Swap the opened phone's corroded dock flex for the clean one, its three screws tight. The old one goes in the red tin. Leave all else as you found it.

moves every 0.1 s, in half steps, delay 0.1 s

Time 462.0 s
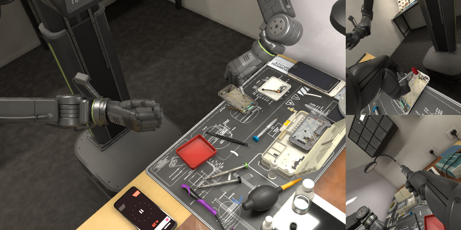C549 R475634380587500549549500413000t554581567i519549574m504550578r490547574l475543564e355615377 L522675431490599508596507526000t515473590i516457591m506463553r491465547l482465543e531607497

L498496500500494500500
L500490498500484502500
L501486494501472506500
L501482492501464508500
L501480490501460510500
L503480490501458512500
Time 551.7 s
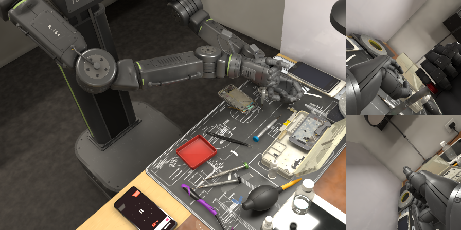C549 R552651421594504535535501406000t546584565i519539547m504538545r489535539l476537553e434634408 L551671406481500402402500519012t514478591i515443592m505463562r491467556l482467550e488659508

hold
L498498500
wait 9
R496502500
R496504500
R496504500
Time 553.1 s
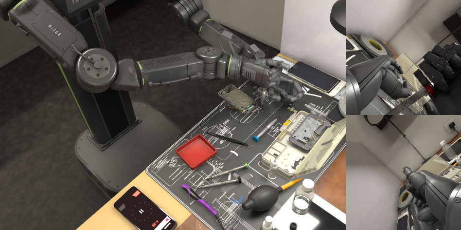C549 R552652421594504535535501406000t546584565i519539547m504538545r489535539l476537553e434634409 L551671406481500402402500519012t514478591i515443592m505463562r491467556l482467550e488659508

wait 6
R498498500
hold
R500498500
R500498500
R500498500
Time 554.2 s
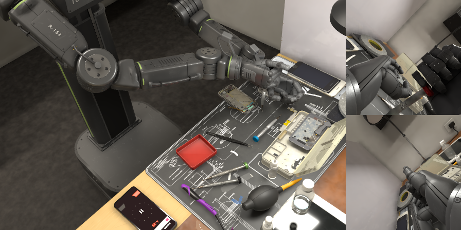C549 R552652421594504535535501406000t546584565i519539547m504538545r489535539l476537553e434635409 L551671406481500402402500519012t514478591i515443592m505463562r491467556l482467550e488659508

R500498500
hold
hold
hold
hold
